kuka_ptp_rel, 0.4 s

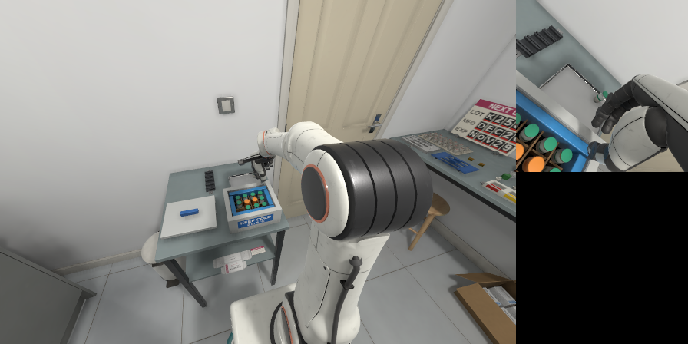R joints 5 4 115 -10 32 -17, 616 -42 138, -7 -12 -99, 100 5 -8, 24, tips 21 44 176, 34 89 178, 9 89 178, -14 57 94, -30 55 84. Torso joints 494. Base. Camera 23 135 710, 73 -20 -65, -26 -97 0

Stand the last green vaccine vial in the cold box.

PTP_REL {A1 2.67, A2 14.41, A3 -17.06, A4 17.20, A5 3.02, A6 -21.70}
GRIP(24.4)
